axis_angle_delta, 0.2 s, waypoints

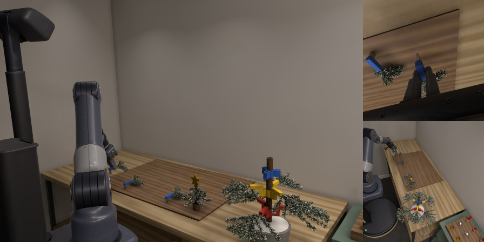R 463 412 93, 43 1 -90, -2 100 0, 11. Base. Camera -466 -814 590, 76 63 -18, 63 -77 -4

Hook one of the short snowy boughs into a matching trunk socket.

position: 0.0 -0.7 1.1; rotation: -0.08 0.04 1.00 0.8; gripper: 0.0
base: 0.0 0.0 0.0
